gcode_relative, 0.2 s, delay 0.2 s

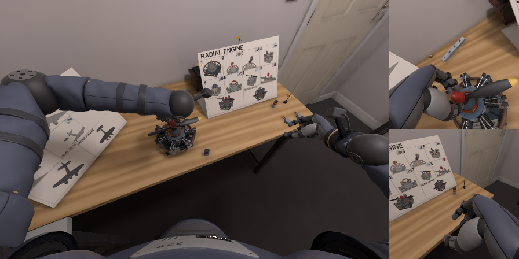R 449 -331 172, 35 51 -79, 82 -58 0, 21, tips 15 22 124, 15 72 125, 7 43 74, -10 40 66, -21 39 60. L 511 83 131, 0 0 -100, -82 -57 0, 22, tips 15 -28 124, 24 -65 126, 6 -65 126, -10 -40 66, -21 -39 59. Base. Head 0 54. Camera 124 0 625, 58 0 -81, 0 -100 0

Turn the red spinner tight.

T1 G91 G1 X0.0 Y0.0 Z0.0 A0.0 B0.0 C0.0 S21.0
T2 G91 G1 X-0.4 Y0.0 Z0.1 A0.2 B0.1 C-24.5 S3.3
T2 M100 (thumb) 0.4 -3.8 -2.8
T2 M100 (index) -0.4 1.9 -0.6
T2 M100 (middle) 0.2 1.8 -0.9
T2 M100 (ring) 0.0 0.0 -2.5
T2 M100 (little) 1.0 0.0 -1.3
